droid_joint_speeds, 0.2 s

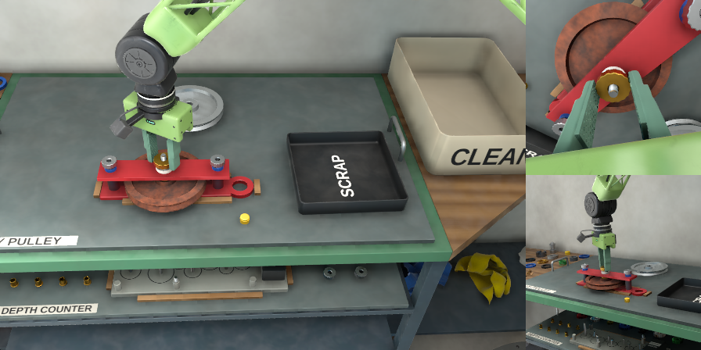R joints -6 51 86 0 42 -77, 966 93 84, 0 0 -100, 99 -12 0, 36. Torso joints 658. Camera 567 758 775, 21 -70 -68, -94 -33 4

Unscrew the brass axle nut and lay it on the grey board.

[0.00, 0.00, 0.00, 0.00, 0.00, -1.53, 0.74, 0.000]
